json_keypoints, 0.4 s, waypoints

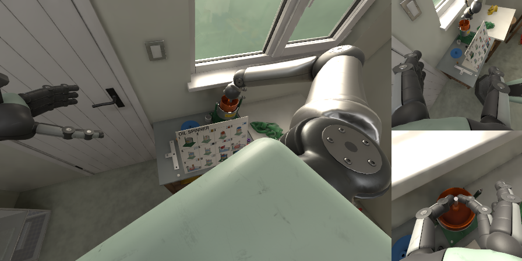R 552 -605 267, 47 -60 -64, -74 -67 8, 3, tips 0 -13 144, 23 79 145, 0 8 146, -23 81 144. L 457 86 585, 23 -78 -59, -97 -15 -18, 126, tips 0 76 145, 23 -74 147, 0 -74 147, -23 -74 147. Base. Camera 114 -39 843, 46 -30 -84, -54 -84 0
{"right": {"points": [495.3, -533.0, 344.0, 560.4, -597.7, 265.8, 543.4, -613.0, 267.7], "thumb": [0.0, -13.0, 144.1], "index": [23.0, 78.9, 144.9], "middle": [0.0, 7.6, 146.2], "ring": [-23.0, 81.5, 144.0]}, "left": {"points": [430.2, 179.3, 655.7, 386.2, 75.0, 572.5, 528.3, 96.7, 598.3], "thumb": [0.0, 75.7, 144.9], "index": [23.0, -74.1, 146.5], "middle": [0.0, -74.1, 146.5], "ring": [-23.0, -74.1, 146.5]}, "base": [0.0, 0.0, 0.000]}

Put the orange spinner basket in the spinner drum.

{"right": {"points": [494.7, -532.9, 331.6, 558.9, -598.4, 253.6, 544.1, -611.8, 255.2], "thumb": [0.0, 1.3, 137.4], "index": [23.0, 78.6, 145.0], "middle": [0.0, -15.5, 133.4], "ring": [-23.0, 81.2, 144.1]}, "left": {"points": [430.0, 179.4, 655.8, 386.0, 75.1, 572.6, 528.2, 96.8, 598.4]}, "base": [0.1, -0.1, 0.000]}
